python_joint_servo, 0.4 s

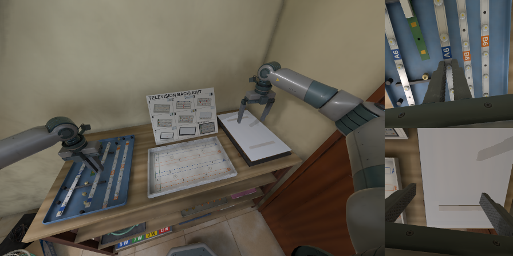R joints 85 52 -75 85 -94 100 -149, 660 -414 174, 0 0 -100, 0 -100 0, 128. L joints 70 64 -76 112 81 -89 52, 530 388 56, -1 0 -100, 9 -100 0, 13. Torso joints 677. Base. Camera 139 -11 610, 75 -10 -66, -14 -99 0
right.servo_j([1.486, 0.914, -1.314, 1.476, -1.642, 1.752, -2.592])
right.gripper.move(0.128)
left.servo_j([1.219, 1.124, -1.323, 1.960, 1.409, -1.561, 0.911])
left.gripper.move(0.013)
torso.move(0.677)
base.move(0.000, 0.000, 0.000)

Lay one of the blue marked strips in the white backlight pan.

right.servo_j([1.486, 0.913, -1.314, 1.475, -1.642, 1.752, -2.593])
left.servo_j([1.250, 1.046, -1.317, 2.115, 1.422, -1.630, 0.859])
left.gripper.move(0.009)
base.move(0.000, 0.000, -0.001)
